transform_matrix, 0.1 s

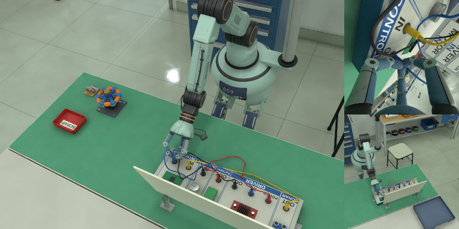R 588 -27 76, 81 1 -58, 58 -2 81, 0, tips 0 -5 131, 8 4 135, -8 4 135. Base. Camera 1199 421 1191, -54 -38 -75, -48 87 -9
matrix: 0.004 0.583 0.812 0.588 1.000 -0.016 0.006 -0.027 0.016 0.812 -0.583 0.076; gripper: 0.000; thumb: 0.000 -0.005 0.131; index: 0.008 0.004 0.135; middle: -0.008 0.004 0.135
base: 0.000 0.000 0.000

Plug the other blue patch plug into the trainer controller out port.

matrix: 0.004 0.554 0.832 0.588 1.000 -0.015 0.005 -0.028 0.015 0.832 -0.554 0.073; gripper: 0.015; thumb: 0.000 0.001 0.123; index: -0.014 -0.008 0.113; middle: 0.013 -0.007 0.114
